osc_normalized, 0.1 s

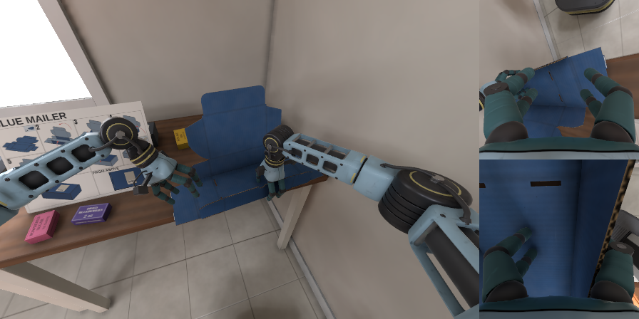R 556 -69 794, 4 2 -100, -90 -42 -4, 71, tips 19 -47 131, 19 41 131, -19 40 131, -19 -44 130. L 437 184 898, -1 -47 -88, 0 88 -47, 70, tips 19 43 131, 19 -43 131, -19 -43 131, -19 43 131. Base. Head 4 42. Camera 132 7 1309, 74 5 -67, 7 -100 0

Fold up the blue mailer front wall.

[0.000, 0.000, 0.000, 0.000, 0.000, 0.000, -0.21, 0.000, 0.000, 0.000, 0.000, 0.000, 0.000, 0.000, 0.000, 0.000, 0.000, 0.000, 0.000, -0.095, -0.029, -0.030, 0.101, 0.070, 0.104, -0.26, 0.000, 0.000, 0.000, 0.000, 0.000, 0.000, 0.000, 0.000, 0.000, 0.000, 0.000, 0.000, 0.000, 0.000, 0.000, 0.000, 0.000]
